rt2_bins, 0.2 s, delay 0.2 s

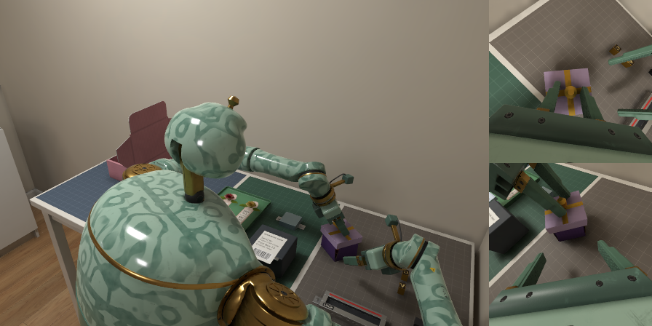R 550 -130 76, 20 71 -68, 96 -28 -1, 100. L 582 -25 95, 43 -31 -85, -57 -82 2, 38. Base. Camera -163 -506 779, 53 69 -49, 80 -61 1

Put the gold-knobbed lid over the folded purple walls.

0 128 128 128 128 128 128 24 127 128 128 128 128 128 139 128 128 128
